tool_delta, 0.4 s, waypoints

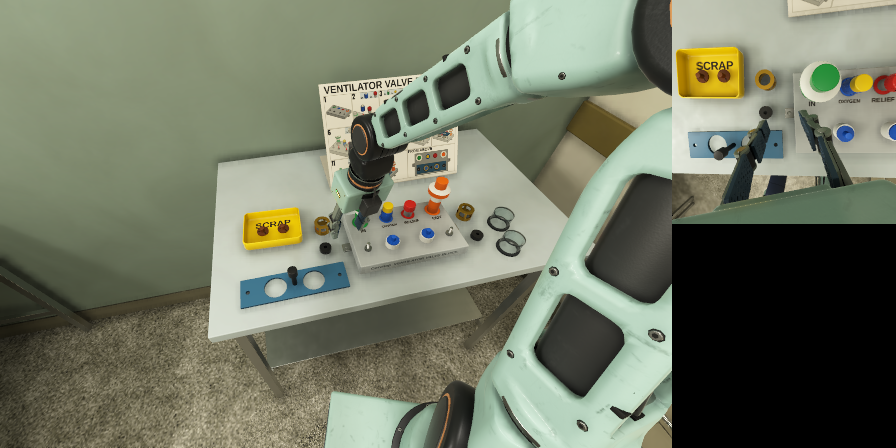R 27 508 440, -13 97 21, 90 3 43, 54. Base. Camera 610, 0 75 66, 100 0 0

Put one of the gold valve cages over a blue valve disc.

R559468532497482515500 B500500500
